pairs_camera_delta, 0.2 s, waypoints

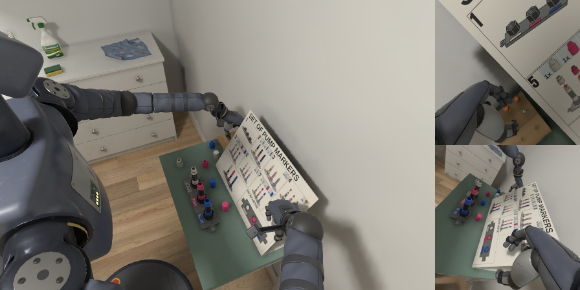R 160 231 772, 3 68 73, -8 -73 68, 45, tips 15 16 124, 23 77 125, 6 77 125, -10 40 66, -22 40 60. L 79 -41 1195, 2 68 73, -97 19 -14, 38, tips 15 -20 125, 24 -73 126, 6 -74 125, -10 -40 66, -21 -39 59. Camera 929, -3 -68 -73

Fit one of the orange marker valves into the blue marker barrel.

R: position x=+0 y=+0 z=+0 rotation rx=+0.0 ry=-0.1 rz=+0.0 thumb thumb_x=+0 thumb_y=+0 thumb_z=+0 index index_x=+0 index_y=+0 index_z=+0 middle middle_x=+0 middle_y=+0 middle_z=+0 ring ring_x=+0 ring_y=+0 ring_z=+0 little little_x=+0 little_y=+0 little_z=-1 | L: position x=+37 y=+7 z=+6 rotation rx=+0.5 ry=-0.4 rz=-0.7 grip=+1 thumb thumb_x=+0 thumb_y=+0 thumb_z=+0 index index_x=+0 index_y=+0 index_z=+0 middle middle_x=+0 middle_y=+0 middle_z=+0 ring ring_x=+0 ring_y=+0 ring_z=+0 little little_x=+0 little_y=+0 little_z=+0
